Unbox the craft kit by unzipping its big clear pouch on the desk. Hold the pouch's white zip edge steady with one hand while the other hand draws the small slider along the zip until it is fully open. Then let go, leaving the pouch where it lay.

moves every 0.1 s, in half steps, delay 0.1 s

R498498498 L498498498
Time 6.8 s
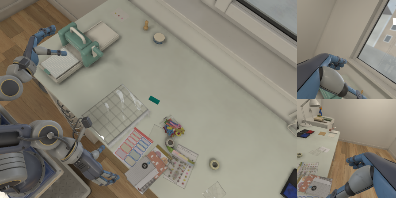C565 R496679278552582525545499411081t513490603i518589604m503590605r489590602e388608264 L450655370585518549548512413081t513510603i518411604m503411605r489410602e359604311

hold
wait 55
Lt504498501i500498499
Lt528480501i501489495m500493499r500498499
Lt548454491i503481490m500482495r499490496
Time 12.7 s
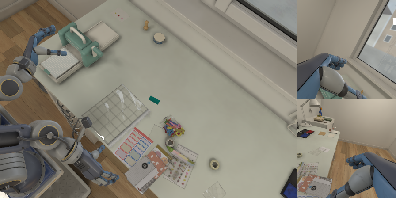C565 R496679278552582525545499411081t513490603i518589604m503590605r489590602e388609264 L450655370585518549548512413081t513510603i518411604m503411605r489410602e359604311

Lt546432474i504472480m500472490r497480490
Lt516424461m500473487r497477486
Lt489441466i502486487m500481488r497479485
Li501494494m500489491r498487489
Lt490490494i500500499m500496496
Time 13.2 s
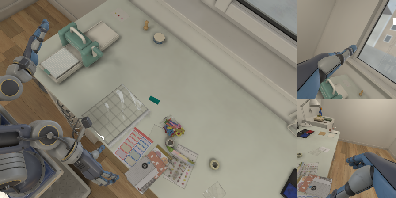C565 R496679278552582525545499411081t513490603i518589604m503590605r489590602e388609264 L450655370585518549548512413040t567436575i521386588m503380595r487389591e359604311

Lt495503503i495518514m500517511r500506505
Lt494517510i492546523m500561513r502542518
Lt485528510i493565517m501581489r505577502
Lt476537502i498558506m502567465r506576469
Lt476531495i500535498m501534460r504547459
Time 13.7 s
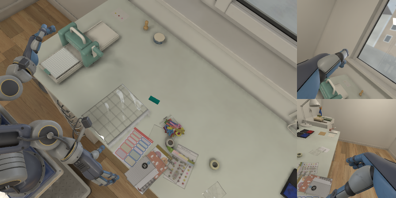C565 R496679278552582525545499411081t513490603i518589604m503590605r489590602e388609264 L450655370585518549548512413000t543429574i514423607m504430603r488420601e359604311

Lt482522494i501514497r502514470
Lt492510497
Li501504499r500501495
Rt504502501i500502499 Lt498503499i500503499r500500496
Rt528520501i501511495m500507499r500503499 Li500502500
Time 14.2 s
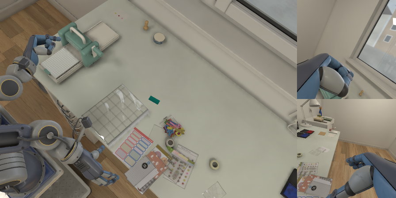C565 R496679278552582525545499411081t513490603i518589604m503590605r489590602e388609264 L450655370585518549548512413000t520461569i515458605m505464563r492467559e359604311

Rt548546491i503519490m500518495r499510496 Lt498501499
Rt546568474i504528480m500527490r497521490 Lt499501499
Rt516576461m500527487r497523486
Rt489559466i502514487m500519488
Ri501506494r498509493
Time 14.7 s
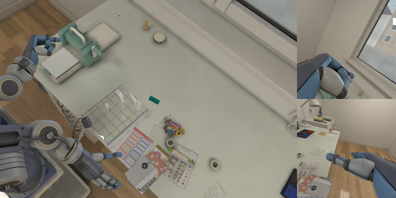C565 R496679278552582525545499411049t567552583i521613590m503616597r487609594e388609264 L450655370585518549548512413000t518463568i515461604m505464563r492466556e359604311

Rt487512494i500500499r499504497
Rt496497503i495482514m500484510r500494505
Rt495484509i492454523m500443514r502460515
Rt487472510i493435517m501418488r504426499
Rt477463503i498442506m502431465r505427467
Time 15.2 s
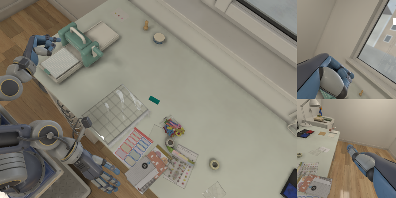C565 R496679278552582525545499411010t548580569i517600599m503605601r486606595e388609264 L450655370585518549548512413000t518463568i515461604m505464563r492466556e359604311

Rt476467495i500465498m501465462r505455458
Rt482478496i501486497
Rt490488496
Ri500497499m501500496r500499494
R504502504500496500500t497497498r500500496 L504502498500502500500
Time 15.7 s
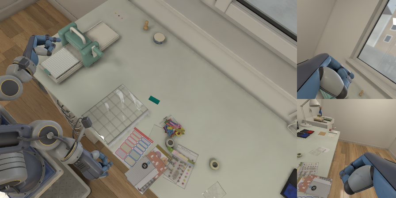C565 R496679278552582525545499411000t520540570i514543605m505537566r492534560e388609264 L450655370585518549548512413000t518463568i515461604m505464563r492466556e359604311

R514504512502490498500i500498499 L514506496502506502500
R527510527504478496500t499499499i500499500m500500499 L527516493503512508500
R543516543503462492500i500499500 L545528491505520511500
R543518543503460492500 L547528488505520509500
R525512527504476496500 L531518492503514506500
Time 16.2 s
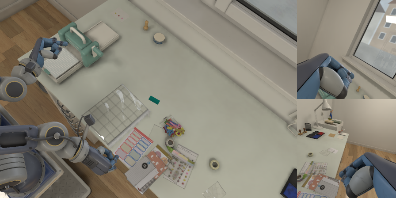C565 R502681285550579535560498420000t518537568i514541605m505537563r492534556e394607267 L456659369589521542539516409000t518463568i515461604m505464563r492466556e364604315

R512506515502488498500 L515508494502508504500
R509502511500490498500 L512506497502506504500
R511502511502490498500 L512508497
R511504511502492498500 L512508497502504502500
R509504511502492498500 L511508495502506502500
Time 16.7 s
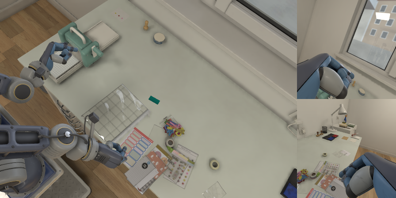C565 R507683290545578544572498430000t518537567i515540604m505537563r492534556e400605269 L463663367591524535531519407000t518463568i515461604m505464563r492466556e370604319

R509504511502490498500e521498491 L511508495500506502500
R509504511500490498500e522498485 L512508497500504502500
R509502511500492498500e523500475 L512506497502504502500
R511502511502492498500e528502462 L512506497502506502500
R511504511502490498500e533504454 L511508495500506504500
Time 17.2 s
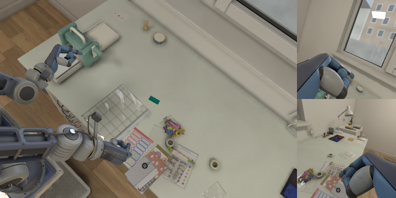C565 R510685294543577548577497436000t518537567i515540604m505537563r492534556e406605266 L466666366592525531526521406000t518463568i515461604m505464563r492466556e374604322

R512504513502490498500e534506450 L513508494500504504500
R512506515502490498500e538510449 L515510494502506502500
R512506515500488498500e539510453 L516510496502506502500
R512508515500488498500e539510459 L514510496502506504500
R512506515502488498500e536510466 L513510494502506504500
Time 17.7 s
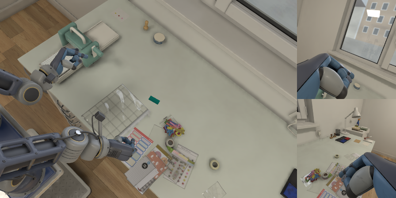C565 R514687298539575553583496444000t518537567i515540604m505537563r492534556e416607253 L471669365593527526520523405000t518463568i515461604m505464563r492466556e378605325

R512506515502488498500e535512470 L515510494502506504500
R512506513502490498500e535512474 L515510494500506502500
R512506515502490498500e533512476 L515510494500506502500
R515508520502484496500e545518469 L521514493502508504500
R526514535501472494500e577540438 L537526490505516507500
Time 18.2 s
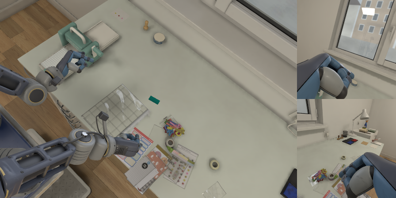C565 R517689302535574558588495453000t518537567i515540604m505537563r492534556e426610245 L475672364593530521514525404000t518463568i515461604m505464563r492466556e382606328

R538520548503462494500e607568415 L551538486505520511500
R543526557505456493500e620592411 L560546483506522513500
R542530562505452491500e622606423 L566550480508526513500
R542532562505450489500e612610444 L566552480508528513500
R539532560505450489500e599604466 L564554480508528513500
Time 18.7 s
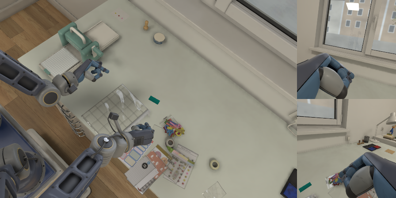C565 R527695316516570569599490487000t518537567i515540604m505537563r492534556e453629226 L490683359592539506493530405000t518463568i515461604m505464563r492466556e396611337

R535530556505450491500e585590488 L562556479508528513500
R532532553505450491500e574570509 L562556477506528513500
R528534551505448489500 L557558475506526513500
R524536550505448489500e562532549 L553560476508526513500
R521540544505450489500 L552564476508528515500
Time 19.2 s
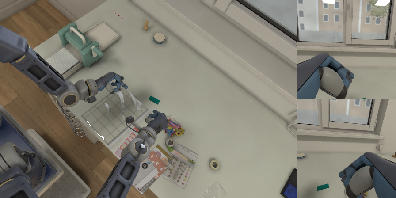C565 R536705332487567573592481534000t518537567i515540604m505537563r492534556e476651225 L507700353585551486465534413000t518463568i515461604m505464563r492466556e412621347

R517544542505450489500 L549566474508528515500
R510552537505452491500e558534568 L543568473506526513500
R506556534505456491500 L537568475505522511500
R501560528503464494500 L532566478505520509500
R497562523502472496500 L528564479505516507500
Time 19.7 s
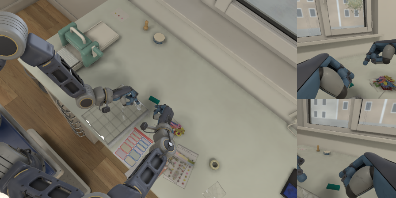C565 R540719343461566564566471570000t518537567i515540604m505537563r492534556e492660242 L520719345572563470441533426000t518463568i515461604m505464563r492466556e425634354

R492556519502480496500 L520556484503510506500
R492550515502488498500e519534528 L514548486500506504500
R493540509500494498500e513522521 L509538491
R493530507e507516511 L505528493
R495520505 L504518496
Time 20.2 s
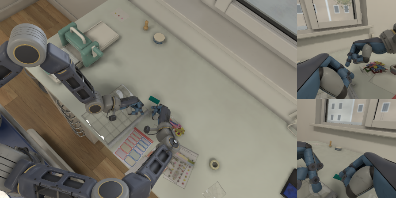C565 R539734347453567557552469579000t518537567i515540604m505537563r492534556e499671251 L526735341565567465432531433000t518463568i515461604m505464563r492466556e434646356

R496512502 L500510498
R498504500 L498504498
hold
hold
hold
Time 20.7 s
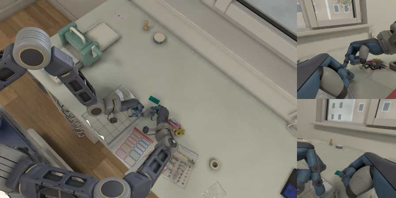C565 R538738348453567557552469579000t518537567i515540604m505537563r492534556e500673251 L526738340565567465433531433000t518463568i515461604m505464563r492466556e435649356

hold
hold
R496496498 L498496500
R496494498 L498494500
hold
hold
L498498498
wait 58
R498502500 L496504500
R496508500 L496512500
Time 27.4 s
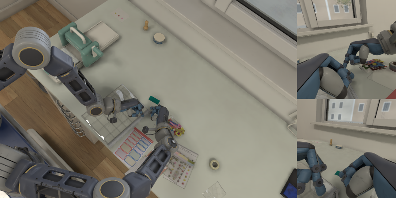C565 R538737348453567557552469579000t518537567i515540604m505537563r492534556e500673251 L526737340565567465433531433000t518463568i515461604m505464563r492466556e435648356

R496516500 L496520500
R496522500 L498526500
R496526500 L498530500
R498526500 L498528500
R498522500 L498520500
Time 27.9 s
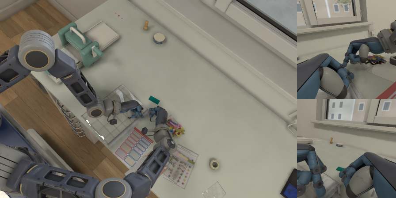C565 R537742348453567557552469579000t518537567i515540604m505537563r492534556e501677251 L526744340565567465433531433000t518463568i515461604m505464563r492466556e438653357

R498516500 L498514500
R498510500 L498508498
R498506500 L498502498
hold
Ri500501500
